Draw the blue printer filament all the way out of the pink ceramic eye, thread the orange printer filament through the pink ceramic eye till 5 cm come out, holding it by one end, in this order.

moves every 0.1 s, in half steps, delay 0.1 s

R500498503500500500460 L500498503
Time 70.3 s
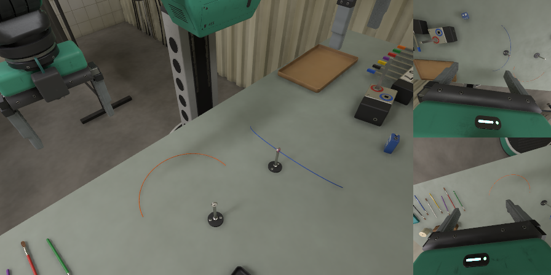C545 R441574330500600501579499561110e373508394 L565560371500600500421500439110e616518448

R514502509500488500460
R534508515500466500460
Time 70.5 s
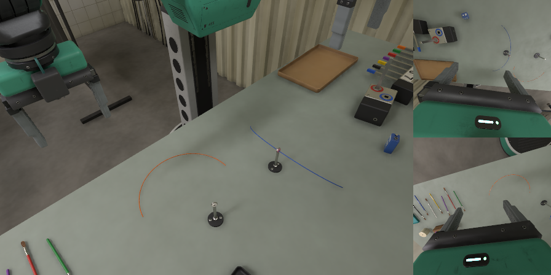C545 R441574330500600501579499562087e373508394 L565560371500600501421500439110e616518448

R557516522500444500460
R575520529500426500466
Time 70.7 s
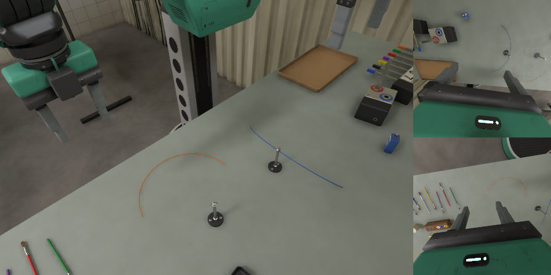C545 R445576331500600501568499573053e373510392 L565560371500600501421500439110e616518448

R584524531500418500500e523542444
R584524531498418499500e538508448
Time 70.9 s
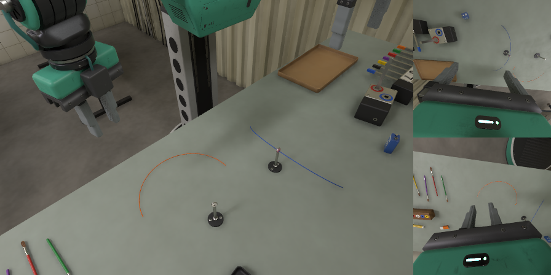C545 R453578334500600501545499589030e375516386 L565560371500600501421500439110e616518448

R584522534498418499500
R585522535500416500500
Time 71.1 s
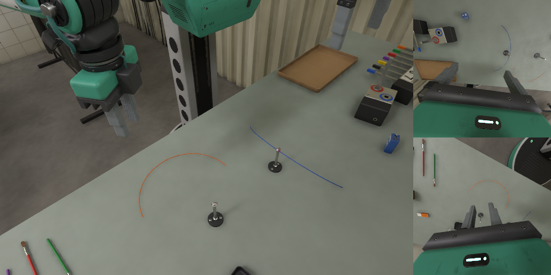C545 R462581337500600501518499598030e378517381 L565560371500600501421500439110e616518448

R588524535500414500500
R590524533498414499500
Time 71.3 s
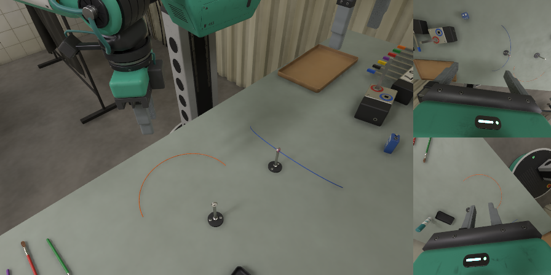C545 R470584341499600501487499599030e384512377 L565560371500600501421500439110e616518448

R588524532497414500500
R588524532494414501500
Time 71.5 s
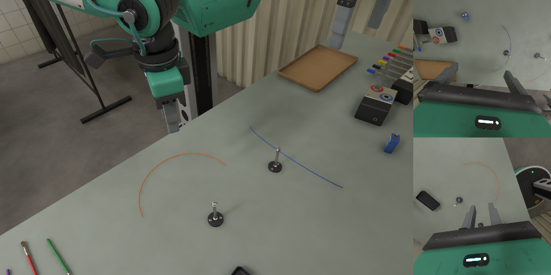C545 R479586344499600500458500591030e392507372 L565560371500600501421500439110e616518448

R588524532492414501500
R589522530489414501500
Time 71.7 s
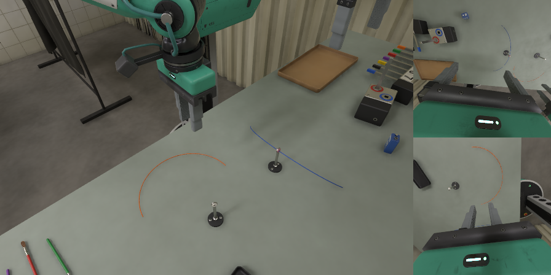C545 R488589347499600498432501573030e402502368 L565560371500600501421500439110e616518448

R589522530489414501500
R589522530487416503500
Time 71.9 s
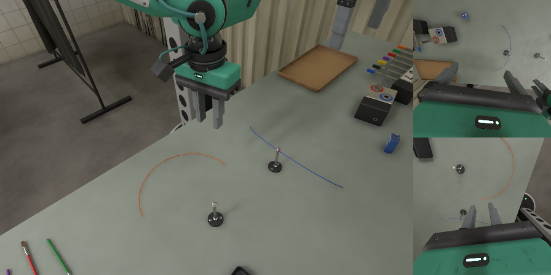C545 R497592350499600493413503549030e411499364 L565560371500600501421500439110e616518448

R589524530487416503500
R589524530487414503500
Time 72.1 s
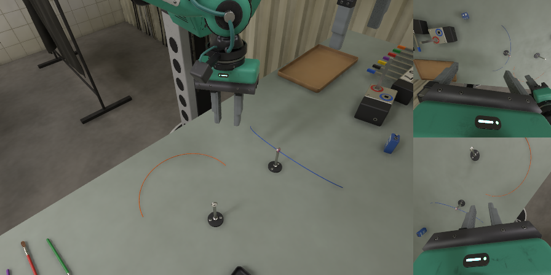C545 R506594353501599489402503521030e421497361 L565560371500600501421500439110e616518448

R586526531489414501500
R579530530489416501500
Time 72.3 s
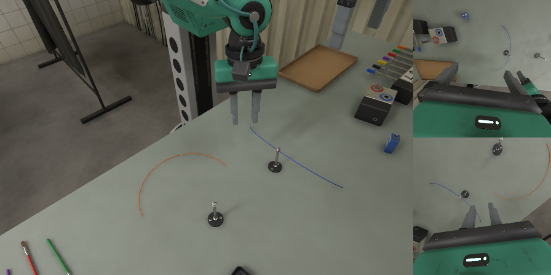C545 R515597355504599486401502489030e431495359 L565560371500600501421500439110e616518448

R562542526489432501500e567528476
R540554521494462501500e547552469
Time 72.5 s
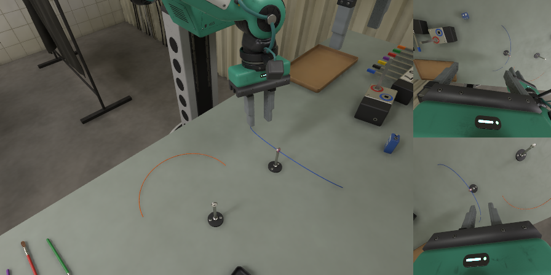C545 R523601358508598484408501461030e440496357 L565560371500600501421500439110e616518448

R520556514498486499500e533550473
R506546508e524532484
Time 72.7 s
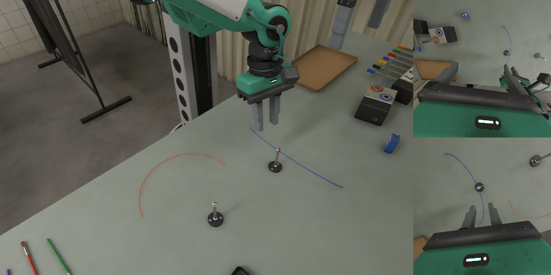C545 R527607360509598483412500452030e445501354 L565560371500600501421500439110e616518448

R501528506e516518490
L501498506
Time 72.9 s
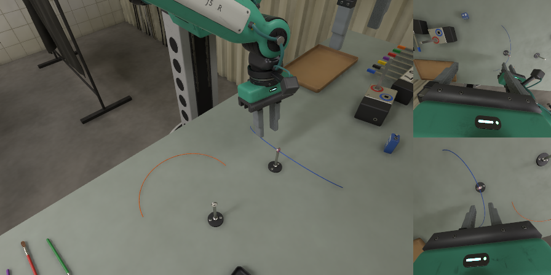C545 R527612361509598483413500451030e447504352 L565561371500600501421500439110e616518448

R500500503
hold
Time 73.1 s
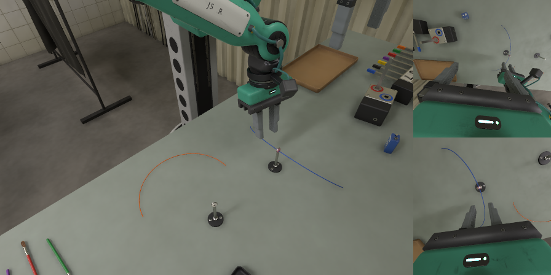C545 R527612361510598483413500451030e448505351 L565560371500600501421500439110e616518448

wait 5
R501496506
hold
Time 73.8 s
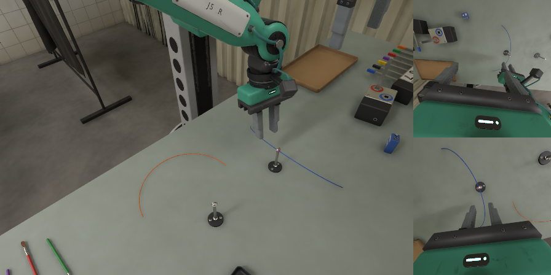C545 R527612361510598483413500451030e448505351 L565560371500600501421500439110e616518448

hold
hold
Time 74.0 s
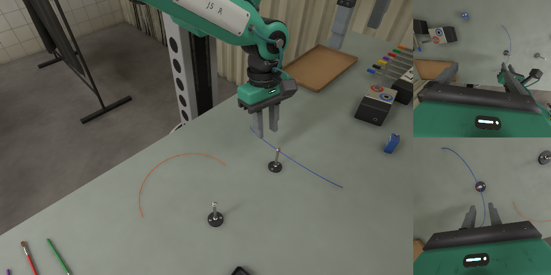C545 R527612361510598483413500451030e448505352 L565560371500600501421500439110e616518448

R499498502
R498498499 B499502500
R495498496 B499504500
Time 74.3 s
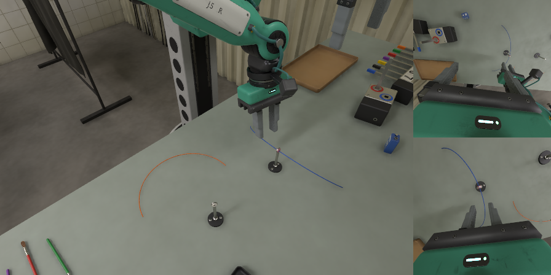C545 R527612361510598483413500451030e448505352 L565560371500600501421500439110e616518448

R495498493 B498506500
R492496491 B497507500
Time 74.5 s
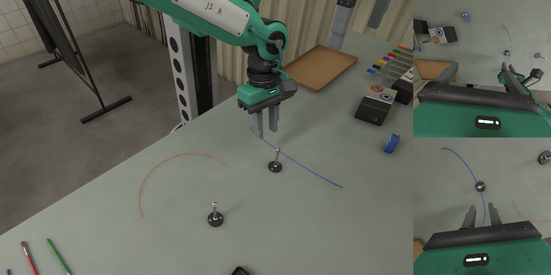C545 R527612361510598483413501451030e447505352 L566561372500600501421500439110e617518449

R490498487 B496509500
R487498484 B496510500
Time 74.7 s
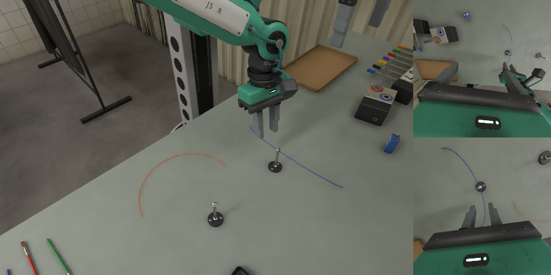C545 R527612361510598483413500451030e447505353 L567561373500600501421500439110e617518450

R487498481 B496512500
R487496478 B495513500
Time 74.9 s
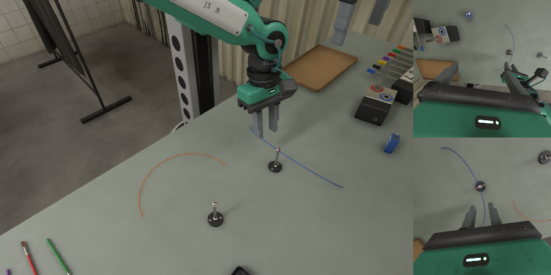C545 R527612361510598483413501451030e446505355 L568560375500600501421500439110e619518452

R488498477 B494514500
R485498477 B494515500
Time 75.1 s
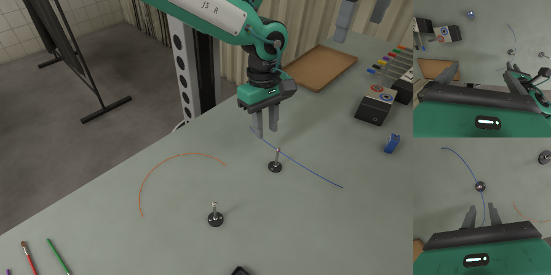C545 R527612361510598483413501451030e446505358 L569560377500600501421500439110e620518455

R484498476 B494516500
R484498476 B494516500
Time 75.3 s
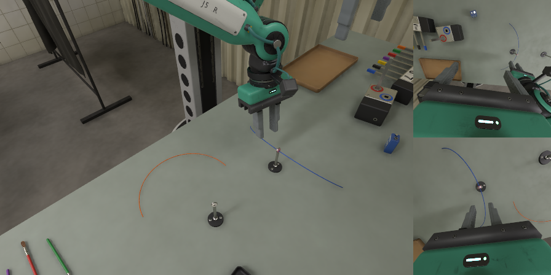C545 R527612361510598483413501451030e445506361 L571560380500600501421500439110e622518458

R485498474 B494515500
R482498475 B494515500
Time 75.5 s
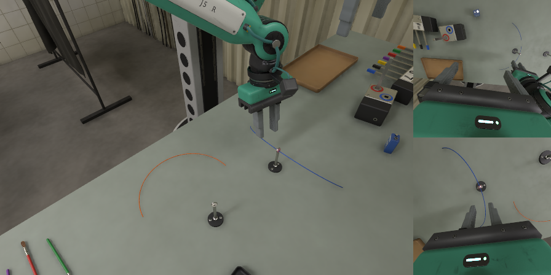C545 R527612361510598483413501451030e445506364 L573560384500600501421500439110e624518461

R484498476e480512499 B494515500
R484498479e484510500 B494515500
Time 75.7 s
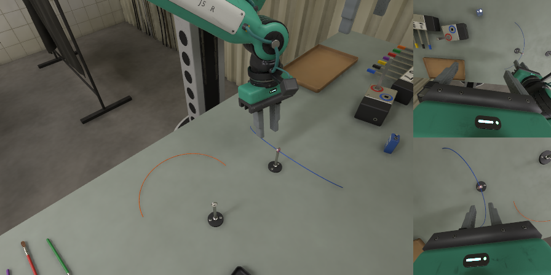C545 R527612361510598483413501451030e444507367 L575560386500600501421500439110e625518463

R487496478e487510500 B495514500
R488496480e487508500 B495512500
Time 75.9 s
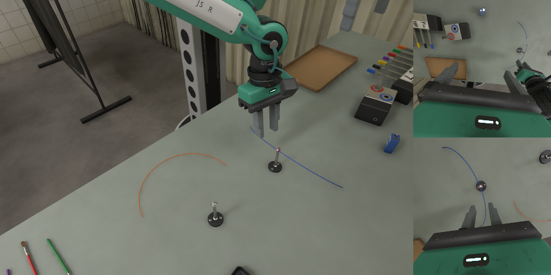C545 R527612362510598483413501451030e443508370 L576560389500600501421500439110e627518466

R489498483e490508499 B496511500
R489498485e496506499 B497509500
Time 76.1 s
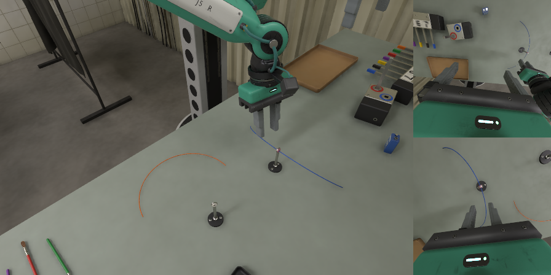C545 R528612362510598483413501451030e443509373 L578560392500600501421500439110e629518469

R491498489e496504499 B497508500
R495498493e498504499 B497506500
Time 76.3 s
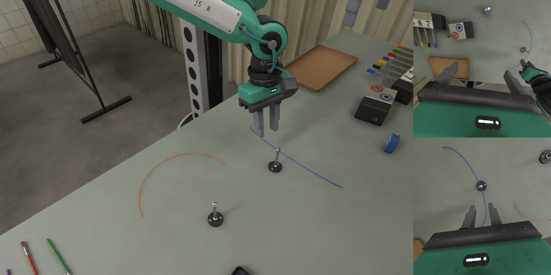C545 R527612362510598483413500451030e443509375 L579560393500600501421500439110e630518470

R495498496 B498504500
R498496499 B499502500
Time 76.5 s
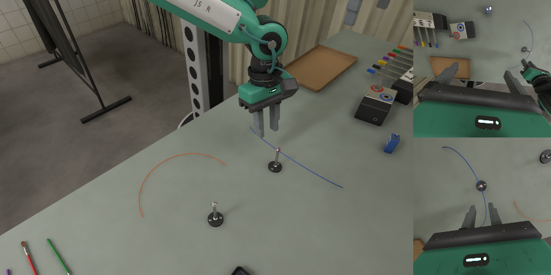C545 R528612362510598483413501451030e443510376 L580561395500600501421500439110e630518472

hold
hold
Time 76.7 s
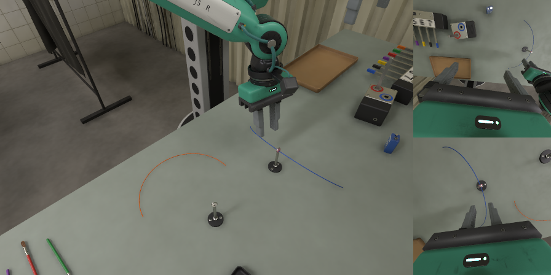C545 R528612362510598483413501451030e443510376 L580560395500600501421500439110e631518472

hold
hold
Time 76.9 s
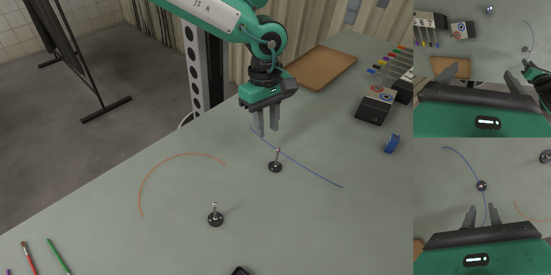C545 R528612362510598483413501451030e443510377 L580560395500600501421500439110e631518472

R497510500
R494526498
R491534495
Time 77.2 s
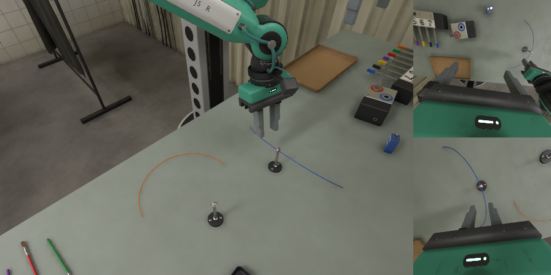C545 R527613362510598483413501451030e443510376 L580560395500600501421500439110e631518472

R493532496
R496518499
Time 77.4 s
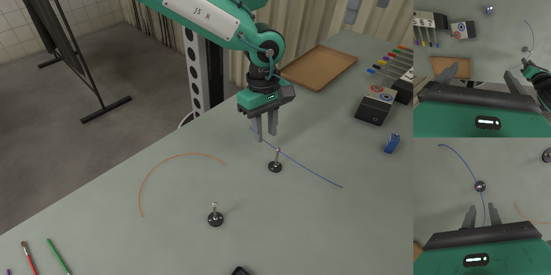C545 R527617361510598483413500451030e443512376 L580560395500600501421500439110e631518472

hold
hold
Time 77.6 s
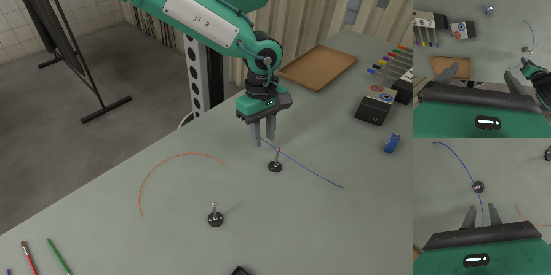C545 R526619361510598483413500451030e444513375 L580561395500600501421500439110e631518472

R500498503499500502470
R499498502
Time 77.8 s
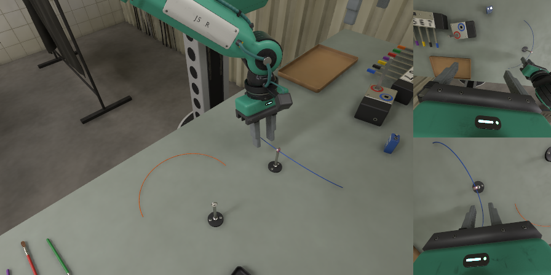C545 R526619361510598483413500451030e444513375 L580560395500600501421500439110e631518472

hold
hold
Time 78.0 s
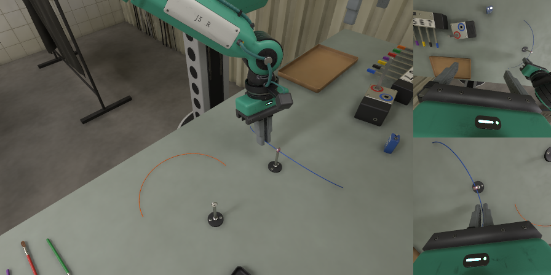C545 R526619361509598483413500451000e444512375 L580560395500600501421500439110e631518472

hold
hold
R492498519498506499500
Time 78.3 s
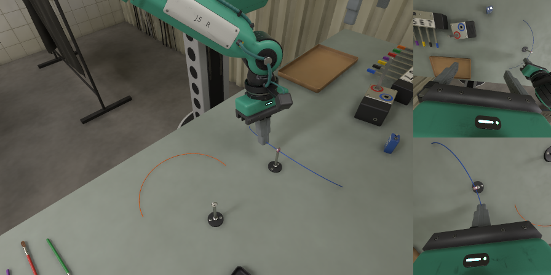C545 R526619360509598483413500451000e444512375 L580560395500600501421500439110e631518472

R482500537498514499500
R472502558498520499500
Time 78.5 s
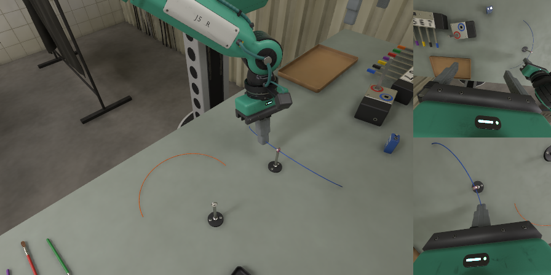C545 R525619361509598482412500453000e444512375 L580560395500600501421500439110e631518472

R468502567498526499500e485504503
R468504572498530499500e492506501
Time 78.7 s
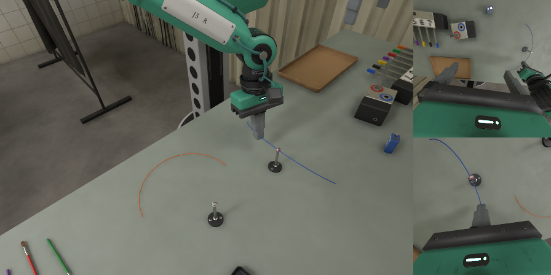C545 R523620367509598481409500459000e442512376 L580560395500600501421500439110e631518472

R474504575500534500500e503506497
R478504576500536500500
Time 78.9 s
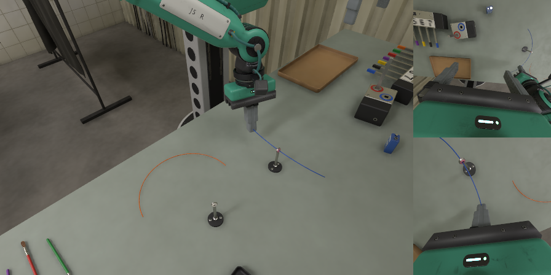C545 R519620374507598480405500469000e440512376 L580560395500600501421500439110e631518472

R481504576500538500500
R480504577500534500500
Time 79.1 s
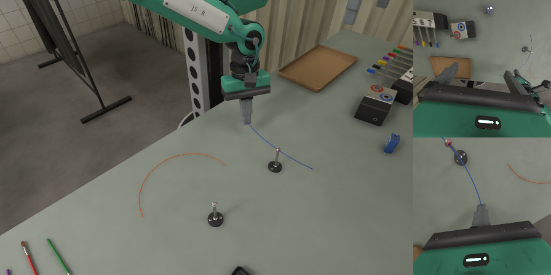C545 R517621382504598479402501481000e441513376 L580560395500600501421500439110e631518472

R477506577500530500500
R480506574500528500500e527514489
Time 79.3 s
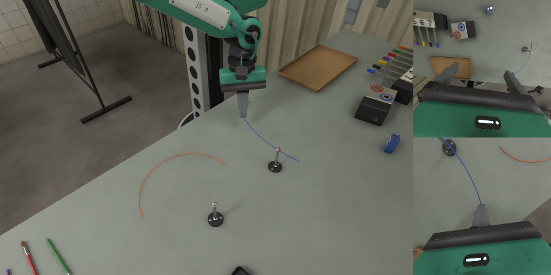C545 R515621389502598479400501494000e443513375 L580560395500600501421500439110e631518472

R488508568503524500500e529518488
R507516550507510501500
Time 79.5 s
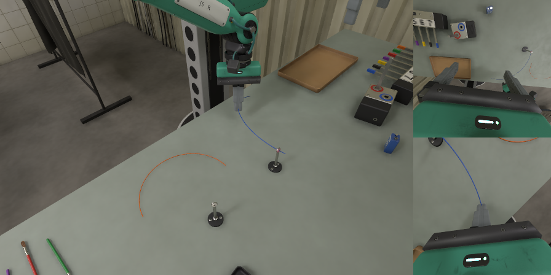C545 R512622397500598478400501504000e446514374 L580560395500600501421500439110e631518472

R530522530514494502500
R548528511518484500500
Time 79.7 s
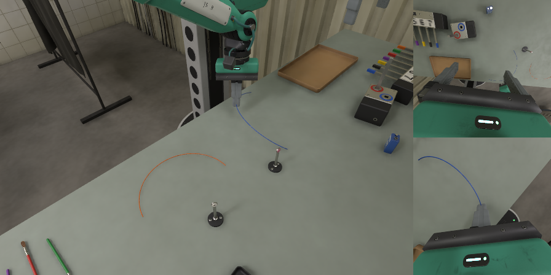C545 R512623403499598481400500509000e450516373 L580560395500600501421500439110e631518472

R554530504520482498500
R547524500517484498500
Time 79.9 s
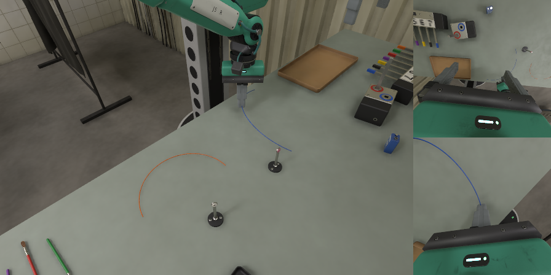C545 R517627404499599487400499504000e454517372 L580560395500600501421500439110e631518472

R536516501513488500524e537500497
R520508501e527496499
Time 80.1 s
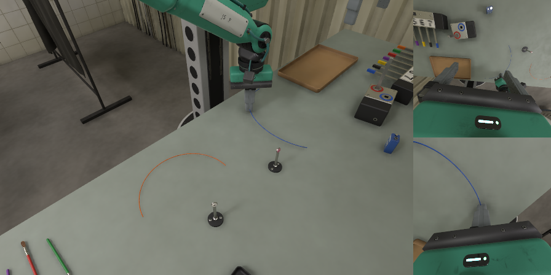C545 R522630404500600493400500498000e458518371 L580561395500600501421500439110e631518472

R507502504501498498500e508498499
R500498503
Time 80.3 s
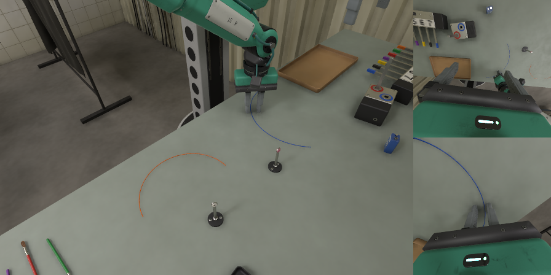C545 R525631403500600496400500495024e462517371 L580560395500600501421500439110e631518472

hold
hold
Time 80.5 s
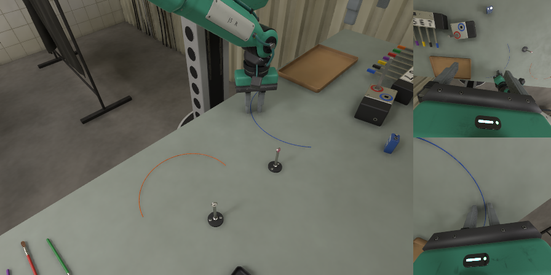C545 R525631404500600496400500495024e461517371 L580560395500600501421500439110e631518472

hold
R500474503
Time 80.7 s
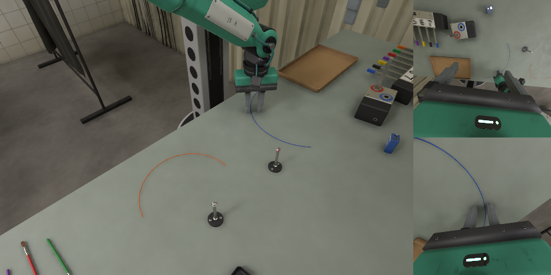C545 R525631403501600496400500495024e461517371 L580560395500600501421500439110e631518472

R496452499500496500500
R478448476500482500500
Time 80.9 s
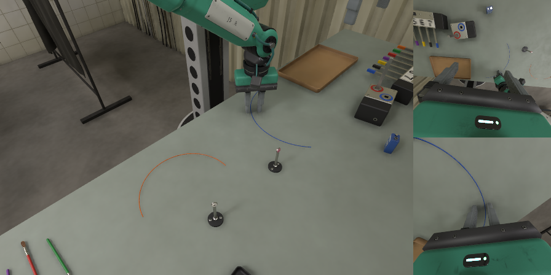C545 R525629403500600496400500495024e461516371 L580561395500600501421500439110e631518472

R459460450502464501500
R442476426502446504500
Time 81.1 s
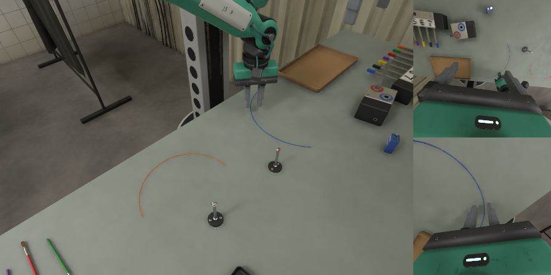C545 R523624402501600496400500490024e455512373 L580560395500600501421500439110e631518472

R431488411502436504500e410488526
R426496407500430503500e409498528
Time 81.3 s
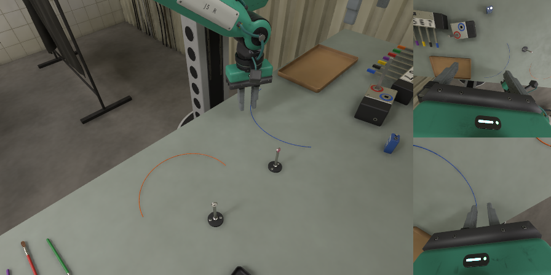C545 R517621394501600497404500472024e445511375 L580560395500600501421500439110e631518472

R428496406502430501500e409516528
R425498406500430503500e413530526
